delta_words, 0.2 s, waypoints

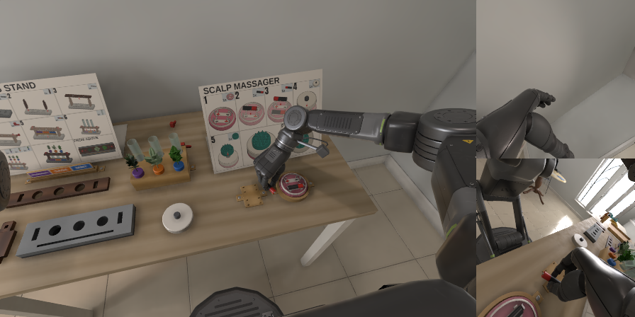R 99 597 372, 3 100 -7, -81 -2 -58, 2, tips 15 36 125, 16 59 126, 7 45 63, -10 42 56, -22 41 51. L -148 -18 432, 100 -6 0, 0 5 -100, 96, tips 15 12 123, 21 -106 124, 4 -106 125, -13 -107 122, -28 -104 102. Base. Head -12 51. Camera 661, 0 78 63, 100 0 0

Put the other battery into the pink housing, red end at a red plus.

R right 13 up 3 away 7 tipnear 1 cw 16 close 2t501513496i502487496r500500500l500500500 L tipaway 0 B500500500
